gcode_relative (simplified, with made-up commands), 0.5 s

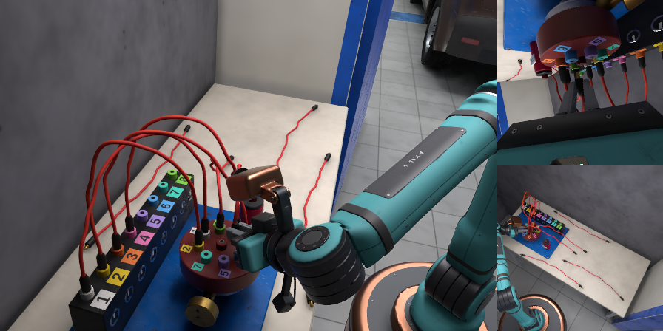R 636 265 175, 58 -67 -46, 76 65 0, 14. Base. Camera 600 834 704, 4 -83 -56, -99 -10 7

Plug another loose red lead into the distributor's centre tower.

G91 G1 X13.7 Y-6.7 Z-2.5 A-0.1 B0.1 C0.0 S0.0
